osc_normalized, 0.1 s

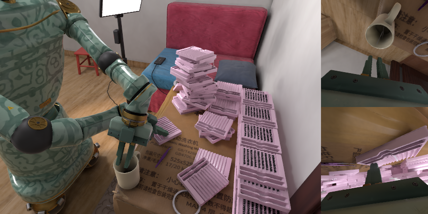R 669 99 29, 66 42 -63, -53 85 0, 0. L 629 -164 149, -9 -50 -86, 98 12 -17, 14. Camera 843 -445 606, -27 75 -61, 94 34 0

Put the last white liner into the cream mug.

[0.000, 0.000, 0.000, 0.000, 0.000, 0.000, 1.00, 0.000, 0.000, 0.000, 0.000, 0.000, 0.000, 0.74]
